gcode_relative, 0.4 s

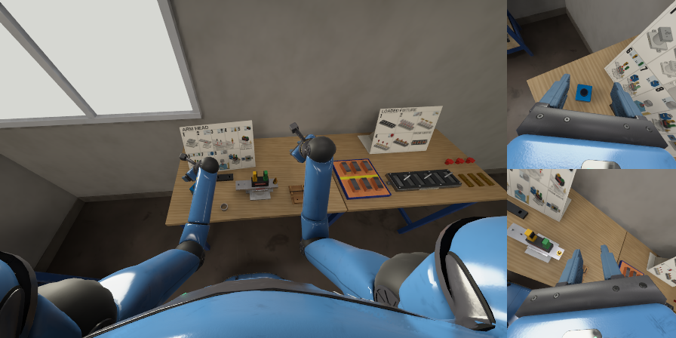R 579 -217 388, 71 -1 -71, 50 -71 50, 35. L 615 270 211, 41 58 -71, 81 -58 -1, 77. Base. Camera 104 -5 893, 60 -4 -80, -7 -100 0

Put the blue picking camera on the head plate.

T2 G91 G1 X0.1 Y12.1 Z-80.4 A-0.2 B-0.1 C0.4 S76.5
